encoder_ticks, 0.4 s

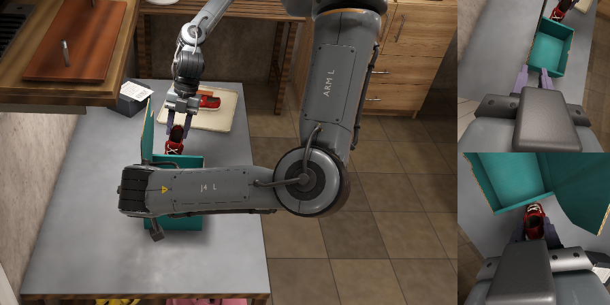R joints 6 41 -58 102 -32 -46 16, 289 -129 134, 18 24 -96, 97 -22 12, 39. L joints 11 47 -39 89 -58 2 11, 365 187 212, 2 -70 -71, -100 -7 4, 26. Torso joints 681. Base. Camera 314 908 964, -13 -74 -66, -99 11 8
2114,2510,1390,3207,1689,1526,2235,39,2176,2579,1609,3060,1384,2070,2173,26,681,0,0,2048

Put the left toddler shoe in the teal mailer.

2213,2359,1326,3091,1634,1495,2168,33,2206,2569,1593,3027,1359,2098,2132,26,680,0,0,2048
